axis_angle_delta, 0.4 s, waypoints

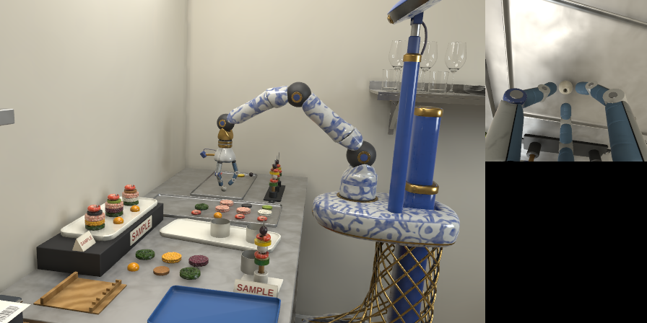R 608 -35 45, 0 0 -100, -30 -96 0, 34, tips 0 -25 146, 22 12 147, -22 12 146. Base. Camera 233 1734 498, 16 -97 -20, -98 -17 4

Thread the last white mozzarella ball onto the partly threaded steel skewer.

position: 0.0 0.0 -2.6; rotation: -0.29 -0.95 -0.13 0.1; thumb: 0.0 0.0 0.0; index: 0.0 0.0 0.0; middle: 0.0 0.0 0.0
base: 0.0 0.0 0.0
